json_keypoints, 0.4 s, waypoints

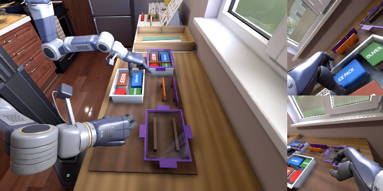R 440 -191 146, 0 71 -71, 100 0 0, 20, tips 15 29 125, 23 64 125, 6 64 125, -10 40 66, -22 39 60. L 481 160 72, 20 13 -97, -98 4 -20, 71, tips 15 13 123, 15 -102 125, 6 -43 74, -10 -40 66, -22 -39 60. Base. Camera 529 -445 513, -4 70 -71, 100 3 -3
{"right": {"points": [439.8, -275.7, 231.1, 420.0, -190.7, 146.4, 459.8, -190.8, 146.4], "thumb": [14.8, 29.4, 124.6], "index": [23.5, 64.2, 125.1], "middle": [6.1, 64.2, 125.2], "ring": [-9.8, 39.8, 66.2], "little": [-21.7, 39.2, 59.9]}, "left": {"points": [456.4, 144.1, 188.3, 436.5, 161.8, 62.8, 525.4, 158.5, 81.1], "thumb": [15.2, 13.0, 122.6], "index": [15.0, -102.5, 124.7], "middle": [6.2, -43.4, 73.7], "ring": [-9.9, -40.3, 66.1], "little": [-21.6, -39.3, 59.6]}, "base": [0.0, 0.0, 0.000]}

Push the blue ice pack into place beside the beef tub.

{"right": {"points": [440.0, -275.8, 231.0, 420.2, -190.8, 146.3, 460.0, -190.9, 146.3], "thumb": [14.5, 29.5, 124.1], "index": [23.6, 64.6, 125.2], "middle": [6.0, 64.4, 125.3], "ring": [-9.9, 39.8, 66.5], "little": [-21.5, 39.2, 60.0]}, "left": {"points": [457.7, 141.1, 188.9, 438.0, 158.8, 63.4, 526.6, 155.5, 81.7], "thumb": [14.8, 12.2, 123.4], "index": [15.1, -104.8, 123.9], "middle": [6.1, -43.2, 73.4], "ring": [-9.9, -40.3, 65.4], "little": [-21.4, -39.4, 59.7]}, "base": [0.1, 0.0, 0.000]}
